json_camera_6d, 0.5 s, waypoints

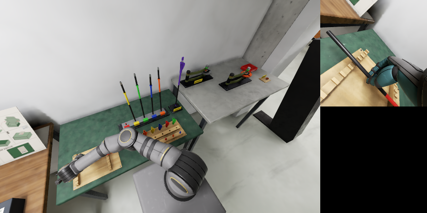R -460 345 737, 0 65 76, -44 -68 58, 5, tips 13 31 105, 18 49 105, 4 49 104. Base. Camera 825, 0 -65 -76
{"arm": {"position": [-0.460, 0.345, 0.737], "rotation": [-0.899, 0.336, -0.281, -0.438, -0.684, 0.584], "gripper": 0.005, "thumb": [0.013, 0.031, 0.105], "index": [0.018, 0.049, 0.105], "middle": [0.004, 0.049, 0.104]}, "base": [0.000, 0.000, 0.000]}

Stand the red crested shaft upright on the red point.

{"arm": {"position": [-0.416, 0.195, 0.665], "rotation": [-0.666, 0.739, -0.100, -0.687, -0.556, 0.468], "gripper": 0.000, "thumb": [0.013, 0.045, 0.100], "index": [0.017, 0.043, 0.102], "middle": [0.003, 0.044, 0.102]}, "base": [0.000, 0.000, 0.000]}
